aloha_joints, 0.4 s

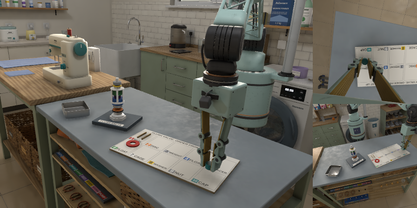R joints -26 61 58 -1 61 23, 949 439 64, -1 -2 -100, 5 -100 2, 24. Torso joints 147. Camera 1529 843 477, -63 -70 -33, -75 66 3
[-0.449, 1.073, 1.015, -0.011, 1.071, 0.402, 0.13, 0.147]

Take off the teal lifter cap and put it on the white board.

[-0.448, 1.093, 1.035, 0.002, 1.014, 0.394, 0.00, 0.147]
